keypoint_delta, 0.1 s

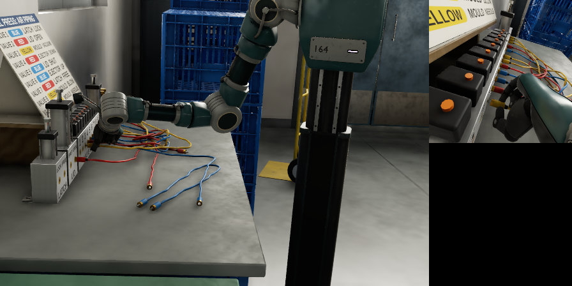R -339 452 1421, -40 91 14, 5 -13 99, 1, tips 17 35 106, 19 56 108, 7 45 63, -10 44 56, -22 42 50. Base. Camera 492, 1 28 96, 100 -5 0

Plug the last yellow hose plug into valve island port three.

R496500500501500504500501495t505527481i506475480m500500500r500500500l500500500 B500500500
